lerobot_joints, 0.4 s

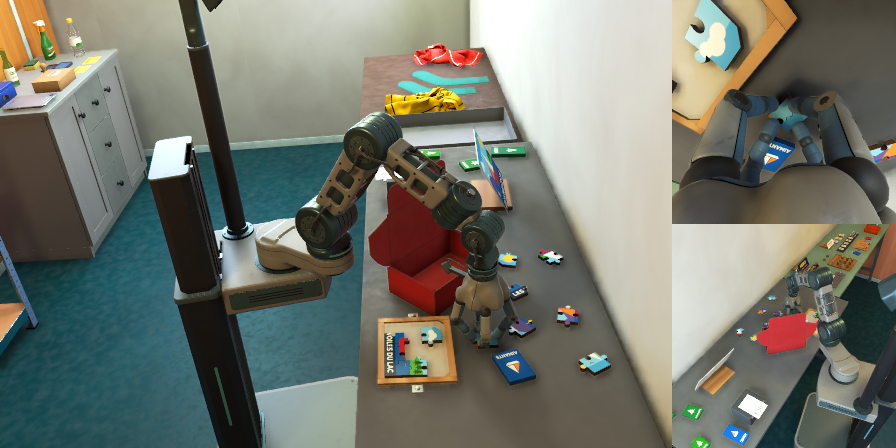R joints 47 -6 26 105 0 49 -30, 463 -376 25, 0 0 -100, 98 -20 0, 35, tips 0 -23 158, 21 0 158, 0 31 157, -22 0 158. Torso joints 576. Base. Camera 91 -1467 1022, 6 85 -52, 98 -14 -11
{"j1.pos": 47.0, "j2.pos": -5.6, "j3.pos": 25.7, "j4.pos": 105.5, "j5.pos": 0.0, "j6.pos": 48.7, "j7.pos": -30.0, "grip.pos": 22, "thumb_x.pos": 0.0, "thumb_y.pos": -23.3, "thumb_z.pos": 157.5, "index_x.pos": 20.9, "index_y.pos": 0.0, "index_z.pos": 157.9, "middle_x.pos": 0.0, "middle_y.pos": 30.5, "middle_z.pos": 157.5, "ring_x.pos": -22.2, "ring_y.pos": 0.0, "ring_z.pos": 157.7, "t1.pos": 575.6, "forward.pos": 0.0, "left.pos": 0.0, "turn_left.pos": 0.0}

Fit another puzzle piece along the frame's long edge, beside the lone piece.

{"j1.pos": 48.0, "j2.pos": -6.5, "j3.pos": 23.5, "j4.pos": 105.7, "j5.pos": 0.0, "j6.pos": 50.6, "j7.pos": -30.2, "grip.pos": 12, "thumb_x.pos": 0.0, "thumb_y.pos": -17.2, "thumb_z.pos": 155.7, "index_x.pos": 13.0, "index_y.pos": 0.0, "index_z.pos": 154.5, "middle_x.pos": 0.0, "middle_y.pos": 23.2, "middle_z.pos": 155.5, "ring_x.pos": -14.4, "ring_y.pos": 0.0, "ring_z.pos": 154.5, "t1.pos": 575.4, "forward.pos": 0.0, "left.pos": 0.0, "turn_left.pos": 0.0}
